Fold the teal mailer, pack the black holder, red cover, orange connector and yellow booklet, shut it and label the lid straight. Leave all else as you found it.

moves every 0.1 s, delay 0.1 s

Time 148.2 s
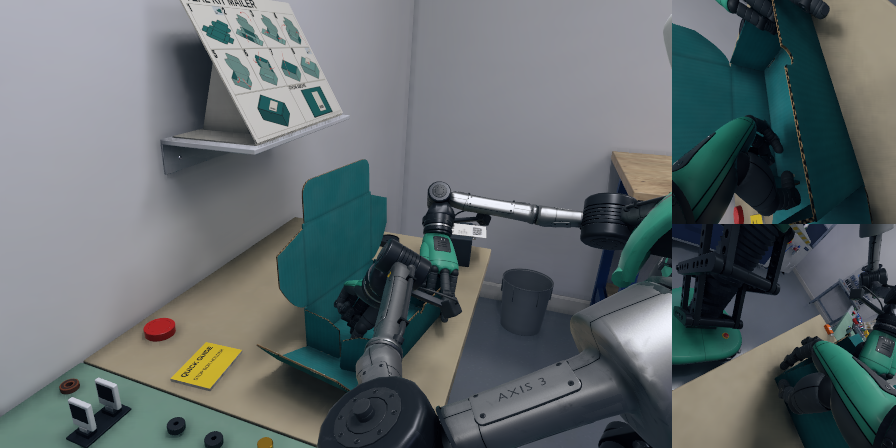C522 R554628460487599491503491400048t515552618i520586627m504645610r488558621l475561609e633582463 L508624423453588492492487401015t518474606i517432608m506457574r490460566l479460559e513578320

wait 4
L501499499
hold
hold
hold
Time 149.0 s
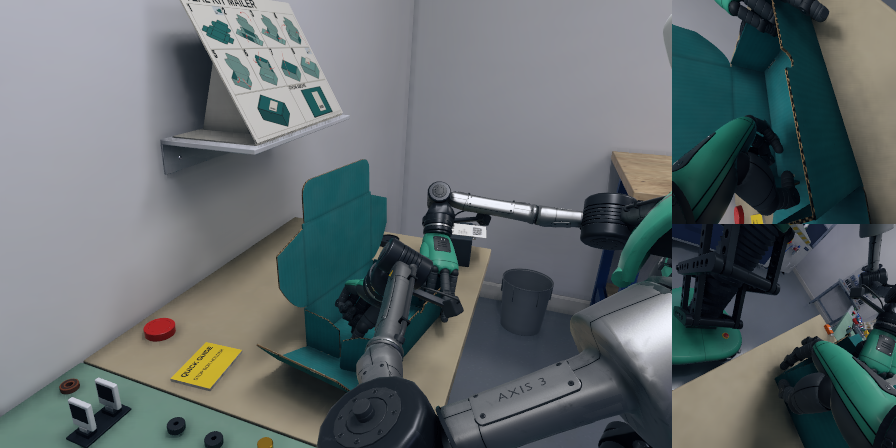C522 R554628460487599491503491400048t515552618i520586627m504645610r488558621l475561609e633582463 L509623423453588493492487401015t517474607i517432608m506457574r490460566l479460559e513578320

L501486502500501499500
L503473503501503498500
L503464500504508497500
L502465495506513495500
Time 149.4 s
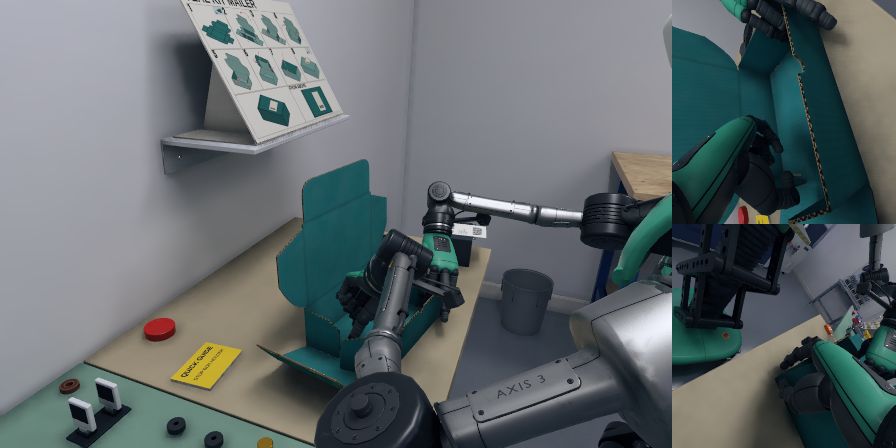C522 R554628460487599491503491400048t515552618i520586627m504645610r488558621l475561609e633582463 L509618423453588494490488401015t517474607i517432608m506457574r490460566l479460559e512576320

L500464492507516493500
L500467492507516493500
L500479495505511495500
L500492498
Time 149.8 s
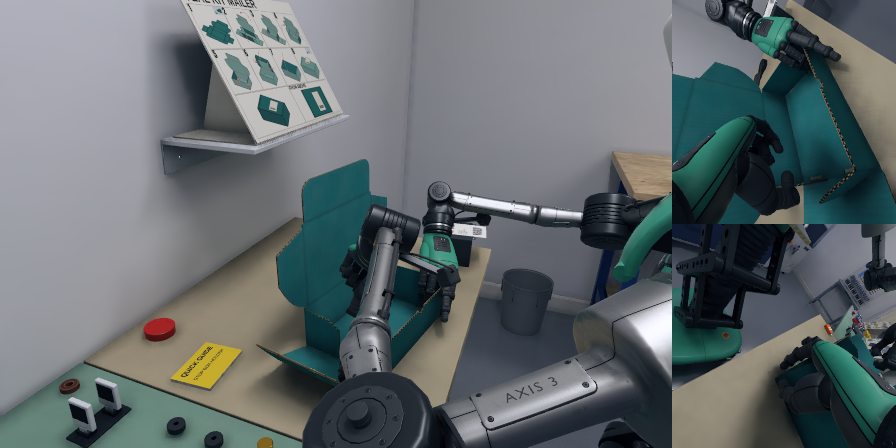C522 R554628460487599491503491400048t515552618i520586627m504645610r488558621l475561609e633582463 L510604421461591511470498405015t517474607i517432608m506457574r490460566l479460559e510570311

hold
L499500501500500500500
hold
L500501496503502494500t499506500i499494500
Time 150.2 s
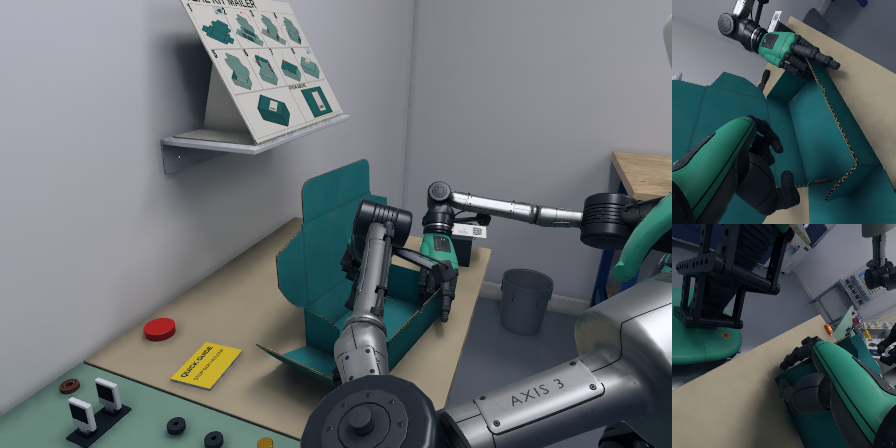C522 R554628460487599491503491400048t514552618i520586627m503645610r488558621l475561609e633582463 L510602421463592514466501406015t517474607i517432608m506457574r490460566l479460559e510569309

L501502488507506484500t498510501i499489500
L500503480511509475500
L500502478514509472500t499505500
L499506480514508473500
